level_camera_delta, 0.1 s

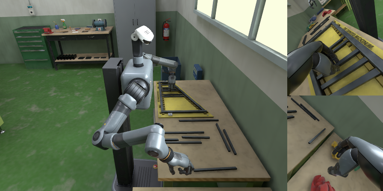R 138 732 560, 5 100 1, 100 -5 6, 41, tips 17 18 124, 26 76 125, 6 76 125, -13 41 66. L 224 878 1588, -2 100 -6, 5 6 100, 5, tips 17 -37 123, 25 -59 125, 6 -59 124, -14 -43 56. Base. Camera 909, -2 51 86, 100 4 0

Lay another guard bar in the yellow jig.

R500500500500500500501t500500499i500501500r500500500 L500502500500500500495t506468484i498521491m500518490r500500500 B500500500
